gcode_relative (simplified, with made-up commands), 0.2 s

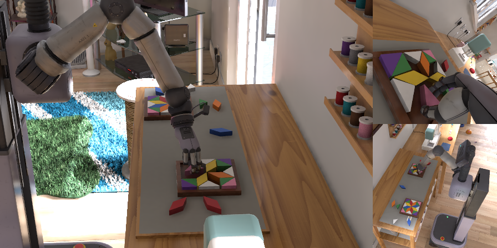R 482 -264 35, 0 0 -100, 24 -97 1, 25, tips 12 20 104, 20 58 105, 5 58 105, -8 34 55. Base. Camera 407 -1634 839, 4 90 -44, 100 -5 -1

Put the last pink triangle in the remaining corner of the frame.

G91 G1 X0.2 Y-0.7 Z5.7 A0.0 B0.0 C0.0 S10.0
M100 (thumb) 0.9 1.1 -0.4
M100 (ring) 0.0 -0.3 -1.3
